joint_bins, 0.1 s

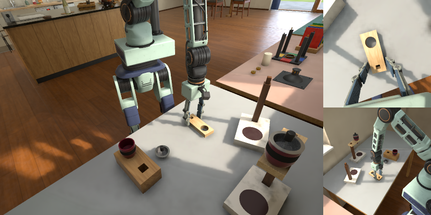R joints -18 47 -7 119 19 16 -13, 423 78 828, -1 -1 -100, 13 -99 1, 59. Torso joints 440. Base. Camera 914 -264 1342, -74 29 -61, 42 91 -7

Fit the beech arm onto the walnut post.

130 128 129 128 128 128 127 46 128 128 128 128
